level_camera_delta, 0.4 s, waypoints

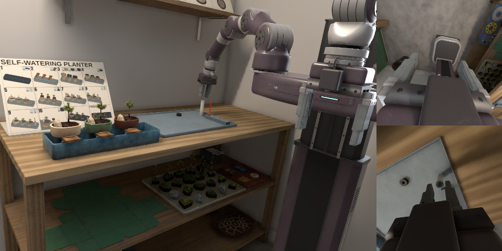R 113 256 1558, -9 98 18, 90 0 44, 28. L 281 128 516, 0 100 0, -66 0 76, 94. Base. Camera 380, 3 27 96, 99 -10 0

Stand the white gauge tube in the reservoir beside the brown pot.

R501541501 L500500500500500500500
